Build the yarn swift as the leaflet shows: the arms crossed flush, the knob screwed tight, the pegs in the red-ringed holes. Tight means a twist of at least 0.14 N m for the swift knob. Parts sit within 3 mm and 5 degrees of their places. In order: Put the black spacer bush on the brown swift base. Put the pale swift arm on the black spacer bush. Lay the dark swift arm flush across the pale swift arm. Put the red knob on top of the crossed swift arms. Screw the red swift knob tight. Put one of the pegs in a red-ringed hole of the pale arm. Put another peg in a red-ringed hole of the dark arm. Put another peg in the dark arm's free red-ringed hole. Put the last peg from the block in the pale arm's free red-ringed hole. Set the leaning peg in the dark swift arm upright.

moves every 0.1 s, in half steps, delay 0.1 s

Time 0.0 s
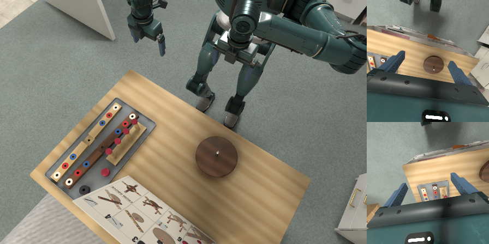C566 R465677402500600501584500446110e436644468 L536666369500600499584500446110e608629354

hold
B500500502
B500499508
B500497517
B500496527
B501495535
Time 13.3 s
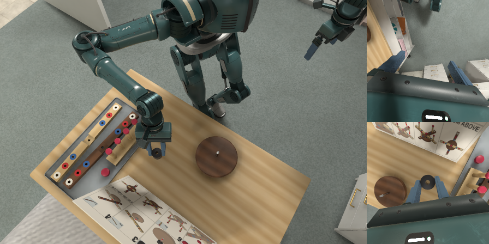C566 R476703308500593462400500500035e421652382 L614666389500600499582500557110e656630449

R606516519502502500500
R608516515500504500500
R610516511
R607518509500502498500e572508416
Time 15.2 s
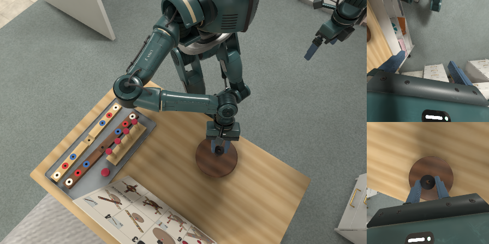C566 R529716314498593462400500505035e456657343 L614666388500600499582500557110e656630449

R498522502
R500522500
R500524500
R500532500
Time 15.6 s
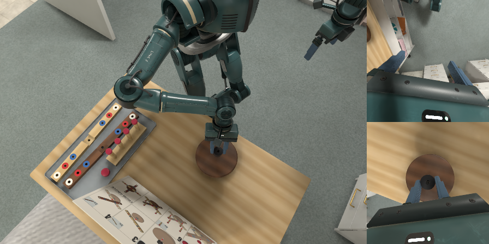C566 R529722315498593462400500505035e456659344 L614666388500600499582500557110e656630449

R500542500
R500544500
R498538500
R498524500
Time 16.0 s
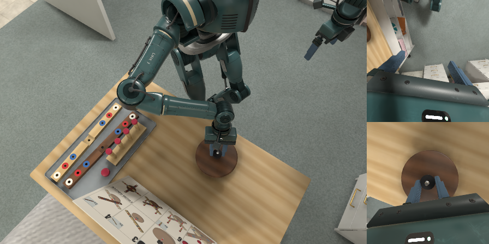C566 R529729315498593463400500505035e457662343 L614666388500600499582500557110e656630449

hold
hold
hold
R498502500500500500514
R498502500500500500513
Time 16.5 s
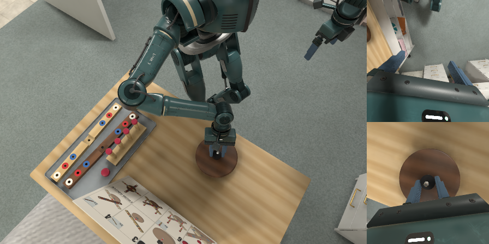C566 R529732315498593462400500505035e457663343 L614666389500600499582500557110e656630449

hold
hold
R502486500
R502464500e500480498
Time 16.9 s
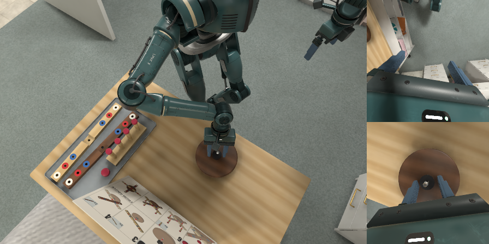C566 R529732315498593462400500505048e457663343 L614666388500600499582500557110e656630449

R492440501502502500500
R476418502
R450422505504504500508
R422448508506508499500
